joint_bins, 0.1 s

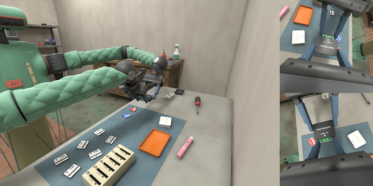R joints 88 12 -83 87 -84 61 -17, 784 281 98, 2 58 -81, 100 1 3, 42. L joints 104 64 -106 97 -44 66 -69, 784 343 100, -1 -69 -72, -100 1 1, 69. Torso joints 538. Camera 1121 -255 393, -51 78 -38, 84 54 -1

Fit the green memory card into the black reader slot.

128 128 128 128 128 128 128 129 128 128 128 128 128 128 128 138 128
